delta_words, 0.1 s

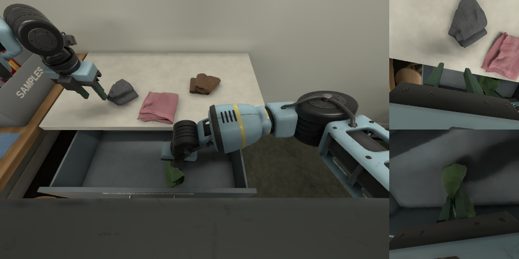R -76 545 192, -26 97 0, 97 26 -1, 9. L -331 351 354, -6 99 14, 100 6 -4, 49. Base. Head 0 58. Camera 1252, 0 85 53, 100 0 0

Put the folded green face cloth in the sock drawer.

R right 13 down 12 tipleft 3 close 3 B500500500 E500500
